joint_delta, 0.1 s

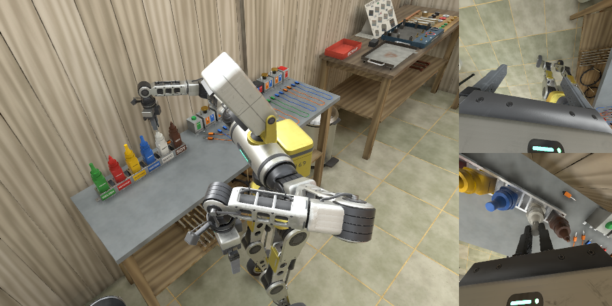R joints 58 89 -47 83 88 -101 22, 354 -568 219, 0 0 -100, -48 -88 0, 15. L joints 3 122 22 119 130 -94 36, 302 317 360, 0 0 -100, 0 -100 0, 110. Torso joints 481. Base. Camera 404 767 1095, -23 -72 -65, -92 37 -9

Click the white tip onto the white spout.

R496501497501502506500485 B500500500
